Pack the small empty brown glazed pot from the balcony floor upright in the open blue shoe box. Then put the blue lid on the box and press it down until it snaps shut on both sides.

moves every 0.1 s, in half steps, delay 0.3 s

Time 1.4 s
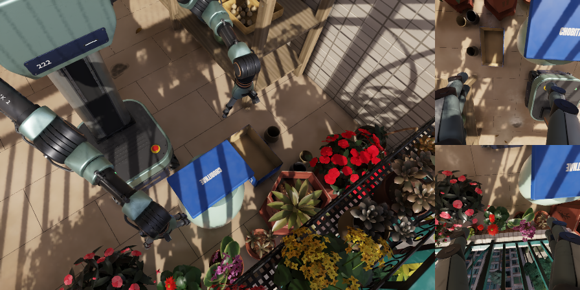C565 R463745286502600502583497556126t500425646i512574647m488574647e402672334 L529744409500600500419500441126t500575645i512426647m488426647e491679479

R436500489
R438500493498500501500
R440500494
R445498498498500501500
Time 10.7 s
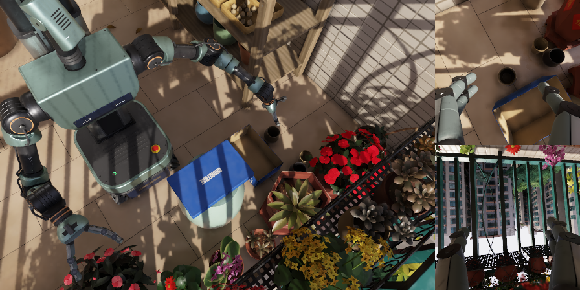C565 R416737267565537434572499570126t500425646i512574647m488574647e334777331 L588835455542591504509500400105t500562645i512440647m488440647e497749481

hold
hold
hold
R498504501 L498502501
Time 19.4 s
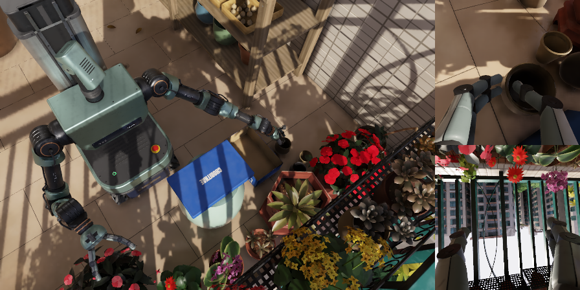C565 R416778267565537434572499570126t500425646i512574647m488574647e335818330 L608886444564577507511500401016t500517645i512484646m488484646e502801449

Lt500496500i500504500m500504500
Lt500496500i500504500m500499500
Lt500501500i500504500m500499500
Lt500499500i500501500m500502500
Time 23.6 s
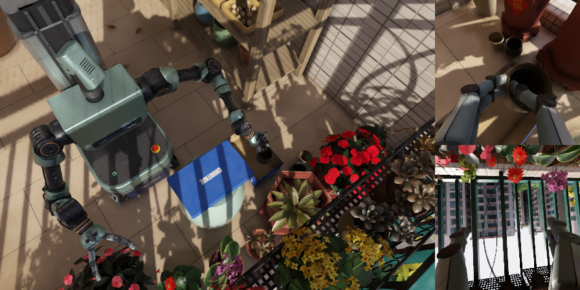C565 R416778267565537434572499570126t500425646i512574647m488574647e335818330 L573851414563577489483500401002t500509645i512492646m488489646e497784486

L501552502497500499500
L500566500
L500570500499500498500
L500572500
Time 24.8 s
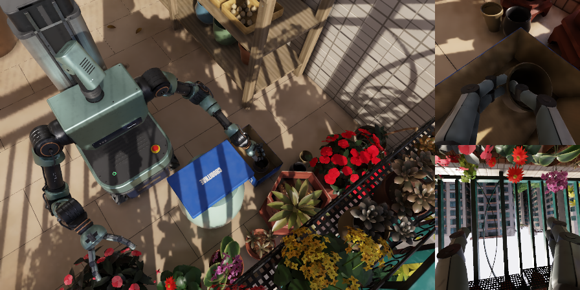C565 R416778267565537434572499570126t500425646i512574647m488574647e335818330 L573883414564576489483500401002t500509645i512492646m488489646e482811472

L500500500
hold
hold
Lt500492496i500506498m500508497
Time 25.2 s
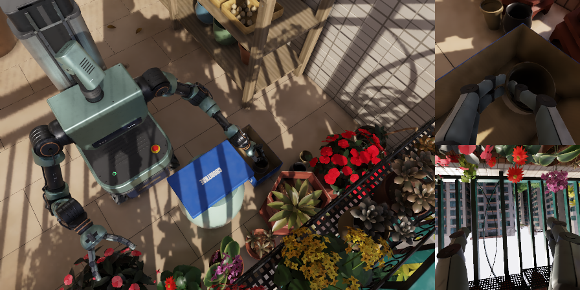C565 R416778267565537434572499570126t500425646i512574647m488574647e335818330 L573885414564576489483500401001t500508645i512491646m488489646e481812471

Lt500497499i500502499m500503499
Lt500501500i500499500m500499500
Lt500502500i500498500m500498500
Lt500503500i500497500m500497500
Lt500504500i500496500m500496500
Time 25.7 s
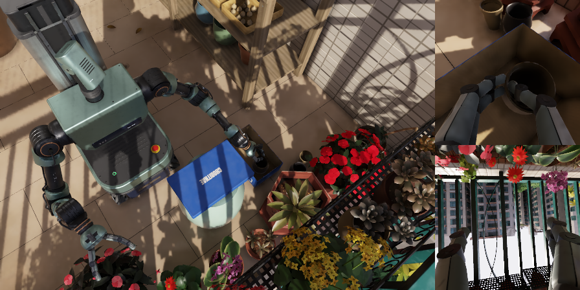C565 R416778267565537434572499570126t500425646i512574647m488574647e335818330 L573885414564576489483500401003t500509645i512490647m488488646e481812471

L500498500t500513500i500487499m500487500
Lt500520500i500481500m500480500
Lt500518500m500485500
hold
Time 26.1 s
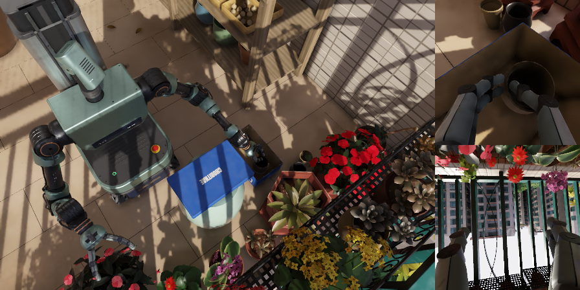C565 R416778267565537434572499570126t500425646i512574647m488574647e335818330 L573885414564576489483500401010t500513645i512486647m488485646e481812471

hold
hold
hold
hold
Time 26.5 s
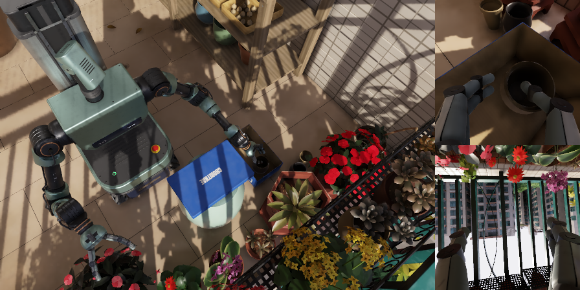C565 R416778267565537434572499570126t500425646i512574647m488574647e335818330 L573885414564576489483500401046t500532645i512469647m488469646e481812471

L500490500t500509500i500491500m500492500
L500478500t500517500i500483500m500483500
L500460500t500524500i500476500m500476500
L502448499t500519500i500479500m500479500
L503446492505504502500t500513500
L505456482511506506500
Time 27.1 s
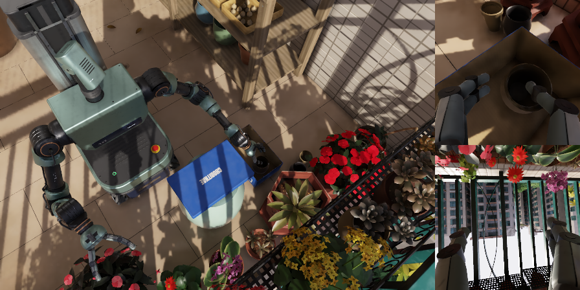C565 R416778267565537434572499570126t500425646i512574647m488574647e335818330 L573881414564576489483500401076t500548646i512454647m488454647e483810473

L509468465514512511500
L515476450515518515500
L524480441513522518500
L530486441507522521500
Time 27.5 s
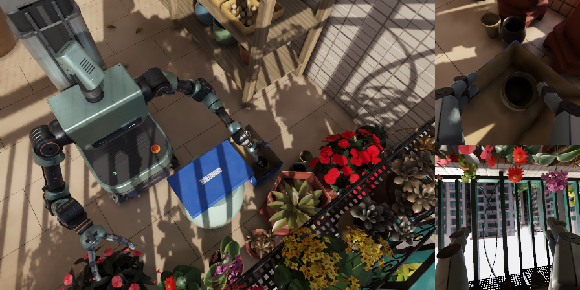C565 R416778267565537434572499570126t500425646i512574647m488574647e335818330 L574872411561579491480505402101t500560646i512441647m488442647e486807474

L533496442501524522500
L532510444496524521500
L523520457496518515500
L515526469495512509500
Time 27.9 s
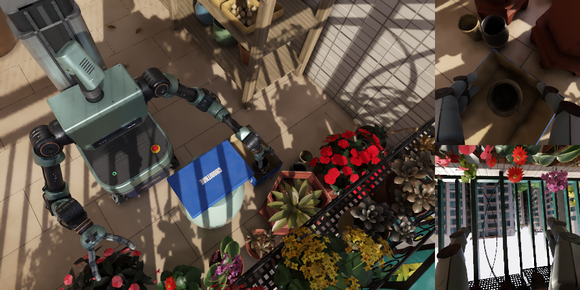C565 R416778267565537434572499570126t500425646i512574647m488574647e335818330 L580870397545588487461507408102t500560646i512441647m488441647e493809455

L505534482497508503500
L501536493
L498528501500500500500
L499516503500500500500
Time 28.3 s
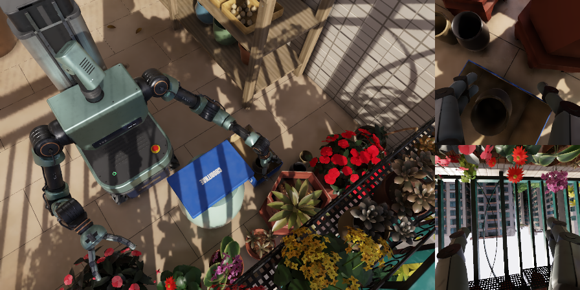C565 R416778267565537434572499570126t500425646i512574647m488574647e335818330 L583876389536591480452500413102t500560646i512441647m488441647e497808443

L500506500500504500500
L500500500500510500500
L498496501499516498500
L496498500499522498500
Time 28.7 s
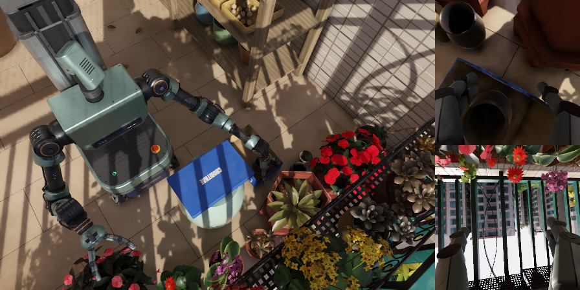C565 R416778267565537434572499570126t500425646i512574647m488574647e335818330 L583881389535591480450500413102t500560646i512441647m488441647e496808441

L489498496500526500500
L485496491500526500500
L480496489500526500500
L477496488500526500500
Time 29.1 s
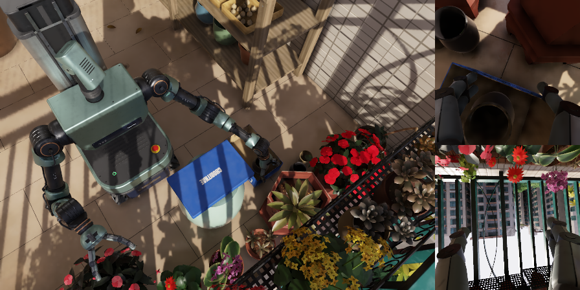C565 R416778267565537434572499570126t500425646i512574647m488574647e335818330 L582881389533591475440500420102t500560646i512441647m488441647e497808442

L475498489500526500500i500501500
L478498490500524500500
L483496492500516500500t500499500
L489496494500508500500i500502500
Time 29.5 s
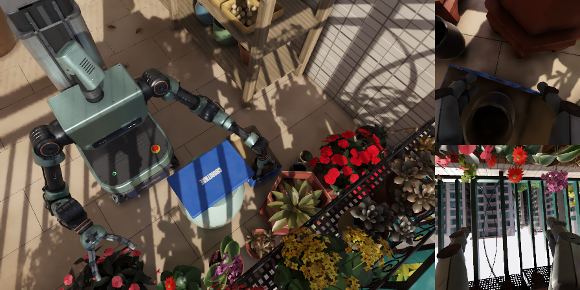C565 R416778267565537434572499570126t500425646i512574647m488574647e335818330 L577881386527591469424500435103t500560646i512440647m488441647e496808444

L492498497500498500500
L497498499500488500500
L497494499500482500500
L500488500500480500500i500500499
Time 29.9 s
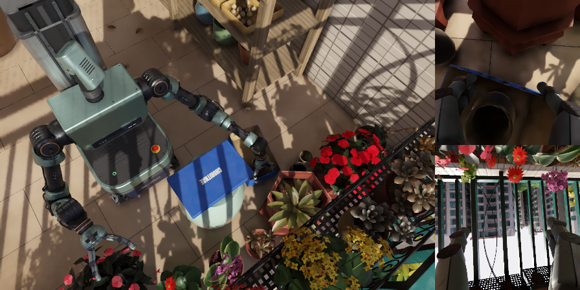C565 R416778267565537434572499570126t500425646i512574647m488574647e335818330 L575881385525591468421500439102t500560646i512441647m488441647e495809445

L500472500500484500500i500499500
L500454500499492498500i500499500
L500454500499496498500t500501500
L498466501
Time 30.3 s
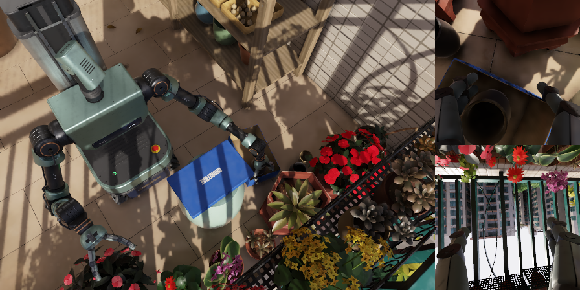C565 R416778267565537434572499570126t500425646i512574647m488574647e335818330 L575879385528591471429500430101t500560646i512442646m488441647e494810446

L500478500
L500490500
hold
hold
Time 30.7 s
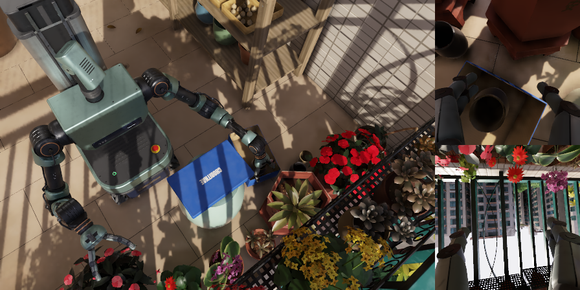C565 R416778267565537434572499570126t500425646i512574647m488574647e335818330 L575871385530591472431500428102t500560646i512441647m488441647e495809450

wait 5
R498496501 L499496498
R498488501e500490500 L499488498e501490497
R500476500e501478502 L500474500e501476497
R498464501e499466503 L500462500e501464497
R498456501e502458499 L498454501e502458499
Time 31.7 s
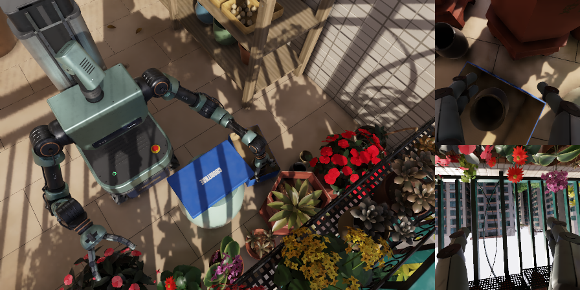C565 R416777267565537434572499570126t500425646i512574647m488574647e335818330 L575871385530591472431500428102t500560646i512441647m488441647e495809450

R498448501e504454494 L498446501e503454501
R500448500e506454493 L501446502e503454501
R500450500e505456496 L500450500e502456499
R498454501e502456499 L500454500e501456497
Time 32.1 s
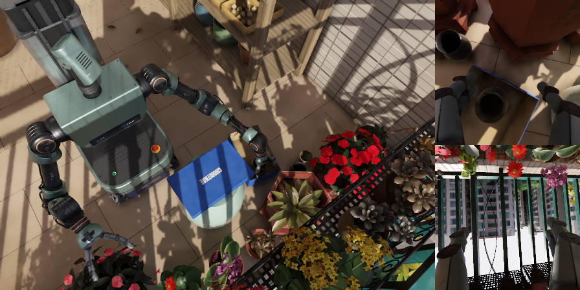C565 R416769267565537434572499570126t500425646i512574647m488574647e335811329 L574862385530591472431500428102t500560646i512441647m488441647e495802450

R498456501e500458500 L498456501e501458497
R498456501e500458500 L498456501e501458497
R500454500e502456499 L500454500e501456497
R498456501e500458500 L500454500e501456497
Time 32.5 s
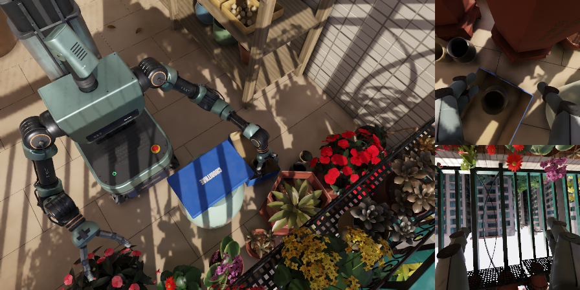C565 R416759267565537434572499570126t500425646i512574647m488574647e335801328 L575852385530591472431500428102t500560646i512441647m488441647e495792450

R498460501e499460503 L500458500e501458497
R498456501e500458500 L498456501e501458497
R498456501e501458502 L498456501e501458497
R498456501e501458502 L500456500e501456497
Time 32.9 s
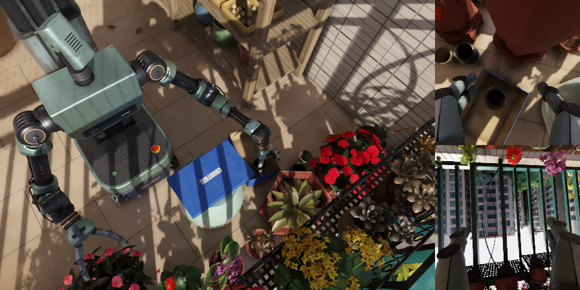C565 R416749267565537434572499570126t500425646i512574647m488574647e335790329 L575842385530591472431500428102t500560646i512441647m488441647e495781450

R498456501e501458502 L500456500e501458497
R500454500e502456499 L500452500e501456497
R498456501e501458502 L498454501e501456497
R498464501e496462506 L498464501e500460496
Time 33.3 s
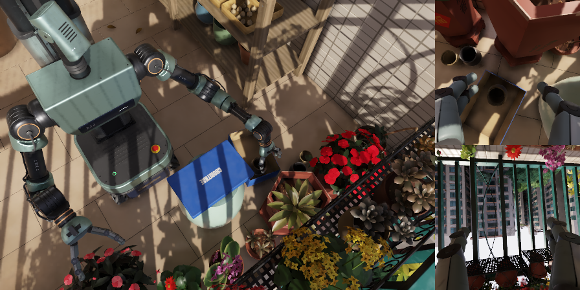C565 R416739267565537434572499570126t500425646i512574647m488574647e335781329 L575833385530591472431500428102t500560646i512441647m488441647e495772450

R498476501e495470509 L498476501e499468492
R500488500e498484505 L500486500
hold
R498498501
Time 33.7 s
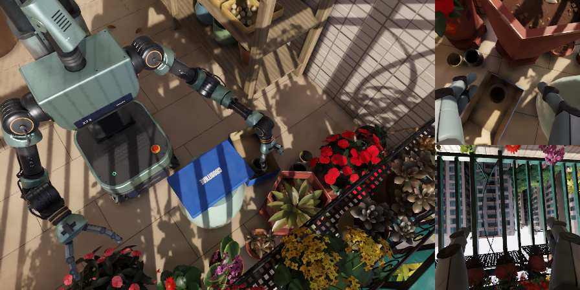C565 R416732267565537434572499570126t500425646i512574647m488574647e335772330 L575825385530591472431500428102t500560646i512441647m488441647e495763450

hold
hold
L496498502494500501500t500498500i500502500m500501500
L493498503485498500500t500490500i500510500m500510500
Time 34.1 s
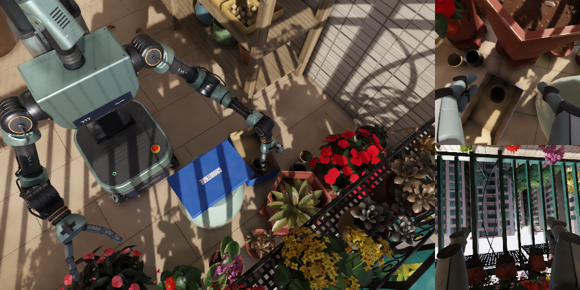C565 R416732267565537434572499570126t500425646i512574647m488574647e335772330 L575825385530591472431500428102t500560646i512441647m488441647e495763450

L485494505472496501500t500488500i500512500m500512500
L479488507460492504500t500490500i500512500m500512500
L473480508452488506500t500494500i500512500m500512500
L471472509451486509500t500496500i500512500m500512500
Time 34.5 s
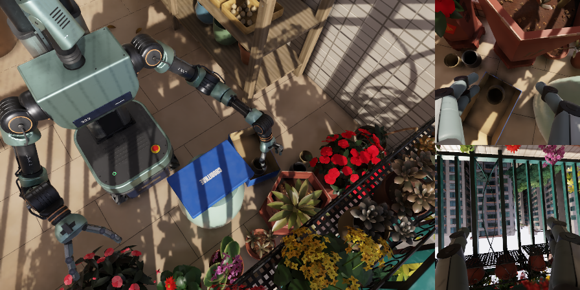C565 R416732267565537434572499570126t500425646i512574647m488574647e334772330 L574825385530589465431495427092t500555646i512446647m488446647e494762452

L471468513454482510500t500496500i500511500m500511500
L472464515456478513500t500493500i500505500m500505500
L468460512456478513500t500492500i500504500m500504500
L466454506458478510500t500491500
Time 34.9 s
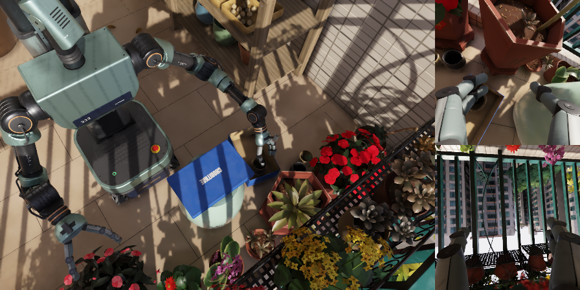C565 R416732267565537434572499570126t500425646i512574647m488574647e334772330 L567819386531572438441463428067t500546646i512462647m488462647e492756473

L455448498459478507500t500498500i500504500m500504500
L442442488460480503500t500498500i500501500m500501500
L433440486461482502500t500496499i500503499m500503499
L424440488460480504500t500491498i500506499m500506499
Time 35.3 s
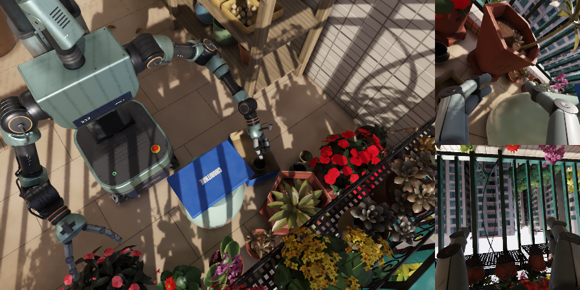C565 R416732267565537434572499570126t500425646i512574647m488574647e335772330 L560810387537553424457437435055t500538646i512466647m488466647e491746487

L420442496463476510500t500498500i500499500m500499500
L413446506464474514500
L411460516471476519500
L408478524476476526500
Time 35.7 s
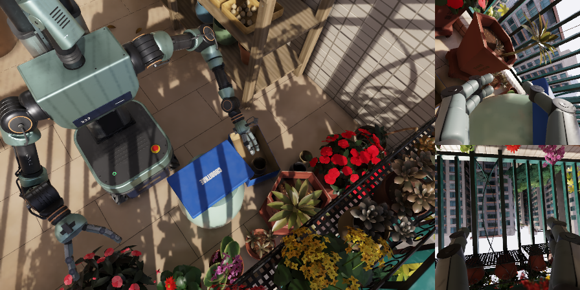C565 R416732267565537434572499570126t500425646i512574647m488574647e335772330 L547799386546535418467421448046t500533645i512469646m488469646e490739494

L404496525483480530500
L398508526487484534500
L398510521491488535500
L405506518493492534500
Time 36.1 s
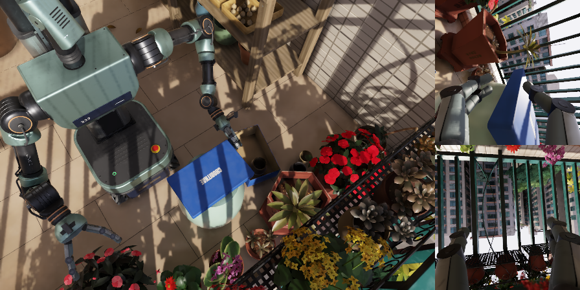C565 R416732267565537434572499570126t500425646i512574647m488574647e335772330 L524793390557529423494408461052t500535646i512466646m488466647e485732502

L427502513494494527500
L453498508495496518500
L479496503
L492498501
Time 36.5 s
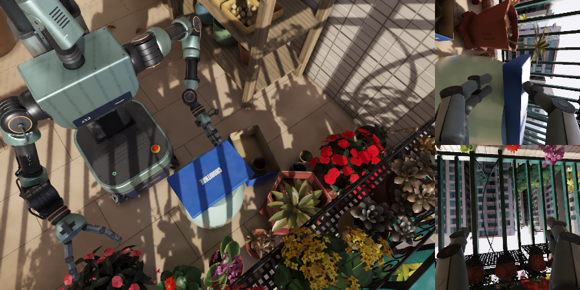C565 R416732267565537434572499570126t500425646i512574647m488574647e335772330 L505795395555538425519408467052t500535646i512466646m488466647e471735508

hold
hold
hold
L503498497
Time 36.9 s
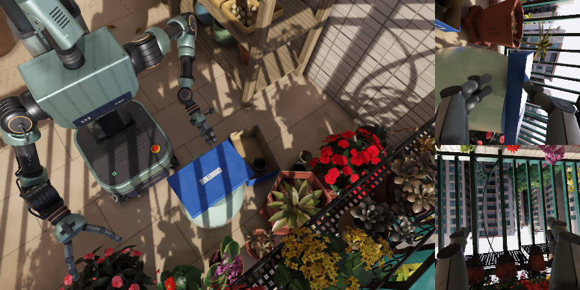C565 R416732267565537434572499570126t500425646i512574647m488574647e335772330 L502794395554539425522408468052t500535646i512466646m488466647e469735509

L506498493
L510498487501500502500
L512498484
L513498481500500500500
L513498481
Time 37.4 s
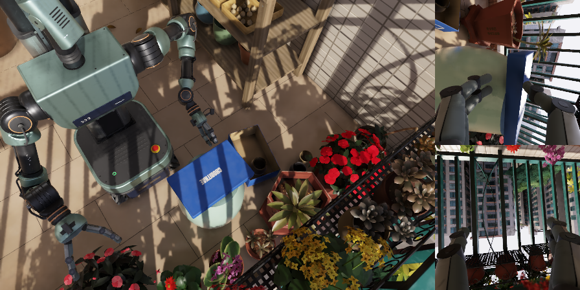C565 R416732267565537434572499570126t500425646i512574647m488574647e335772330 L503794394554539425523408468052t500535646i512466646m488466647e469736508

L511496484
L508496488
L505498491
hold
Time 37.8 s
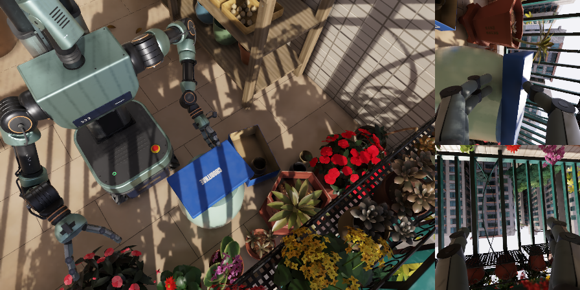C565 R416732267565537434572499570126t500425646i512574647m488574647e335772330 L506794389554539425523408468052t500535646i512466646m488466647e468741506

L499498498
L500498500
hold
L500498500
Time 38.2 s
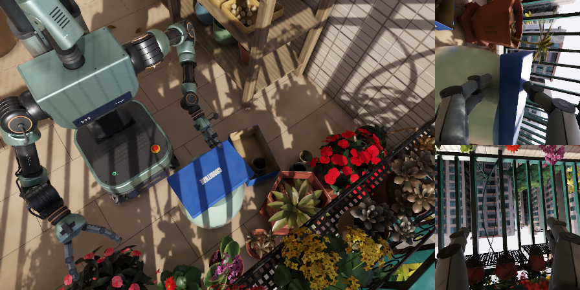C565 R416732267565537434572499570126t500425646i512574647m488574647e335772330 L507794388554539425523408468052t500535646i512466646m488466647e467743506

hold
hold
Lt500496500i500504500m500504500
Lt500495500i500505500m500505500
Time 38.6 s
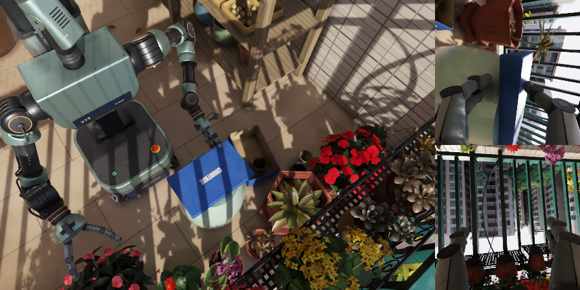C565 R416732267565537434572499570126t500425646i512574647m488574647e335772330 L507794388554539425523408468052t500535646i512466646m488466647e467743505

Lt500495500m500505500
Lt500495500i500505500m500505500
Lt500495500i500505500m500505500
Lt500500499i500505500m500505500
Lt500501500i500505500m500505500
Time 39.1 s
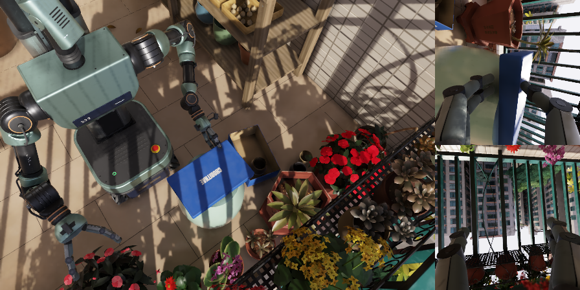C565 R416732267565537434572499570126t500425646i512574647m488574647e335772330 L507794388554539425523408468042t500530646i512471646m488471647e467743505

Li500505500m500505500
Li500505500m500505500
Li500505500m500505500
Li500505500m500505500
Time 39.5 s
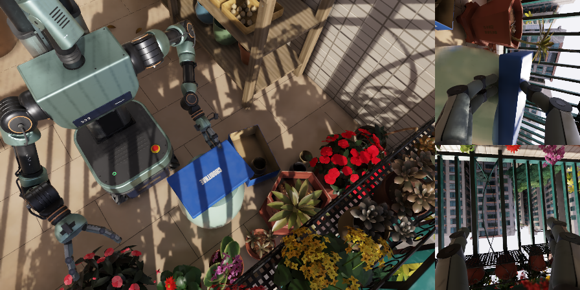C565 R416732267565537434572499570126t500425646i512574647m488574647e335772330 L507794388554539425523408468037t500531646i512477646m488477647e467743505

Li500505500m500505500
Li500505500m500506500
Li500505500m500506500
Li500505500m500506500
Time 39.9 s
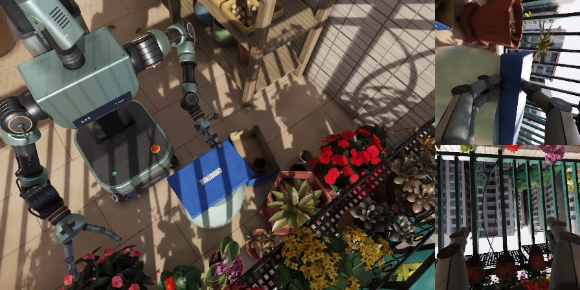C565 R416732267565537434572499570126t500425646i512574647m488574647e335772330 L507794388554539425523408468032t500531646i512482647m488482647e467743505

Li500505500m500506500
Li500505500m500506500
Li500501500m500502499
Lt500493498i500503498m500504497
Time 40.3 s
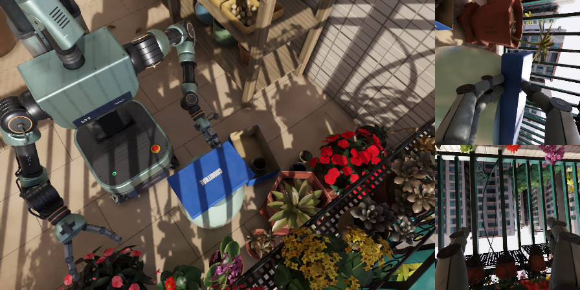C565 R416732267565537434572499570126t500425646i512574647m488574647e335772330 L507794388554539425523408468027t500531646i512487647m488488648e467743506

Lt500488497i500507497m500508496
Lt500484496i500510496m500511495
hold
Lm500512495
hold
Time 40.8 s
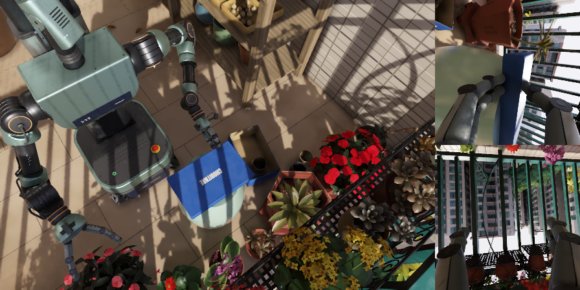C565 R416732267565537434572499570126t500425646i512574647m488574647e335772330 L507794388554539425523408468025t500530645i512488647m488488647e467743505

Lt500487496
hold
L501492502
L501484502
L498474501
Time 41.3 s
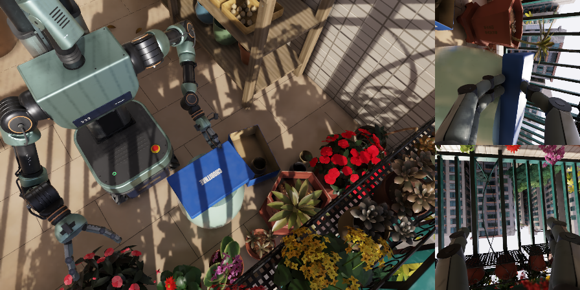C565 R416732267565537434572499570126t500425646i512574647m488574647e335772330 L507794388554539425523408468024t500529645i512488647m488488647e467743505

L499468503
L498470501t500488497i500506498m500514494
L497478499i500502499m500515493
L499486498
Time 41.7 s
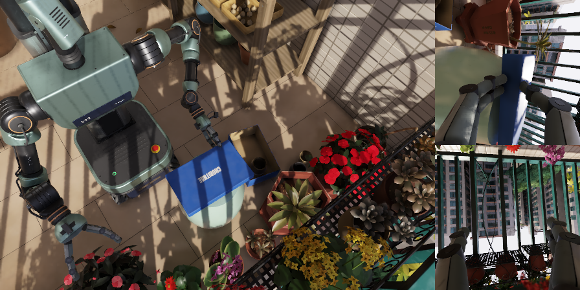C565 R416732267565537434572499570126t500425646i512574647m488574647e335772330 L507790388553540425523408468021t500528645i512493645m488487648e478735505

hold
hold
hold
L498498501
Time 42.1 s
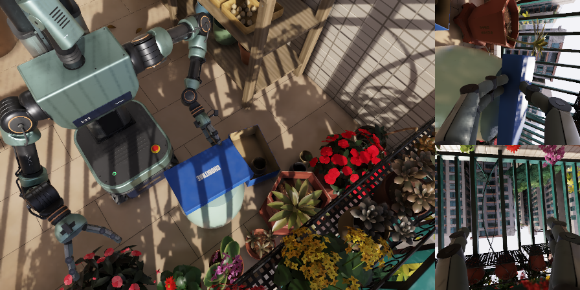C565 R416732267565537434572499570126t500425646i512574647m488574647e335772330 L507787388554539425523408468021t500528645i512493645m488487648e485730503

hold
Li500501500m500516493
hold
L501498502
L505498506498496501500
L509498511498492501500m500517492
L517500519500486500500
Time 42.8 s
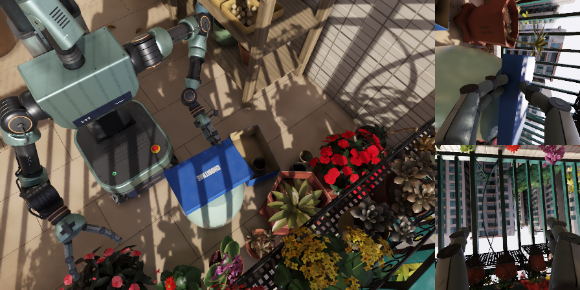C565 R416732267565537434572499570126t500425646i512574647m488574647e335772330 L507787388554539425523408468021t500528645i512493645m488486648e485729503

L524500524501480502500
L526498528499478503500
L523498527498480501500
L519498522500484500500
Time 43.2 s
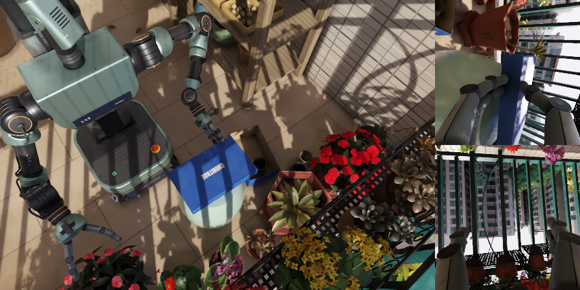C565 R416732267565537434572499570126t500425646i512574647m488574647e335772330 L511787392560540431527408470021t500528645i512493645m488487648e486728502

L512498517500488500500
L506496508
Li500500501m500518491
hold
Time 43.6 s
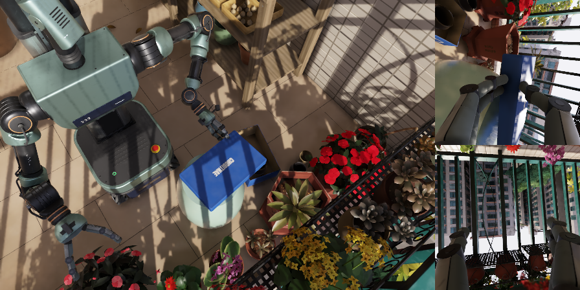C565 R416732267565537434572499570126t500425646i512574647m488574647e335772330 L516787397568540439531409474021t500528645i512493645m488487648e487727502

hold
hold
L504498509500494500500
L511500519500488500500
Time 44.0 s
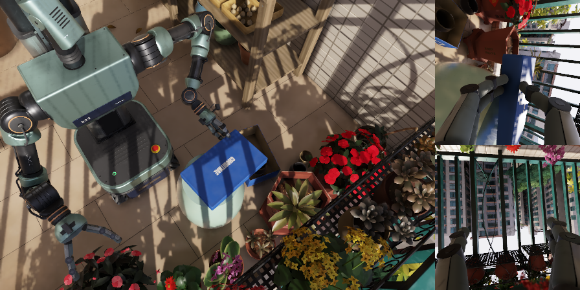C565 R416732267565537434572499570126t500425646i512574647m488574647e335772330 L516787397568540439531408474021t500528645i512493645m488487648e488726501

L516500532498480501500
L521500548498470501500
L523500562497462499500
L524500575499458498500
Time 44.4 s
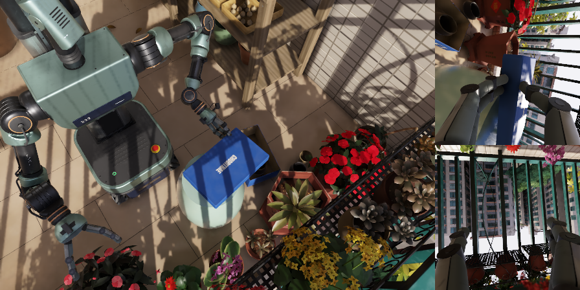C565 R416732267565537434572499570126t500425646i512574647m488574647e335772330 L518787401573541445533409477021t500528645i512493645m488487648e488726502

L522500578500456500500
L516500576498456501500
L515500572498454501500i500498501
L513504564500454500500
